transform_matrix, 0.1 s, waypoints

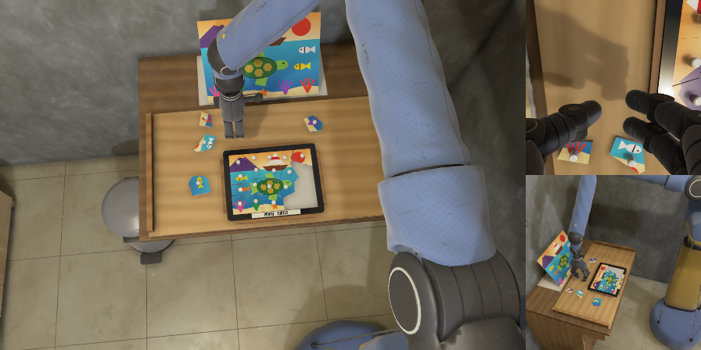R 319 -855 78, 0 1 -100, 10 100 1, 22, tips 0 -23 177, 15 21 178, -15 21 178. Base. Camera 322 -210 1348, -5 -35 -94, -99 14 0
matrix: -0.995 0.097 0.004 0.319 0.097 0.995 0.014 -0.855 -0.003 0.015 -1.000 0.078; gripper: 0.022; thumb: 0.000 -0.023 0.177; index: 0.015 0.021 0.178; middle: -0.015 0.021 0.178
base: 0.000 0.000 0.000

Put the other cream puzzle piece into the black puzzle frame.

matrix: -1.000 -0.025 0.001 0.374 -0.025 1.000 0.007 -0.887 -0.001 0.007 -1.000 0.078; gripper: 0.023; thumb: 0.000 -0.024 0.176; middle: -0.015 0.022 0.178
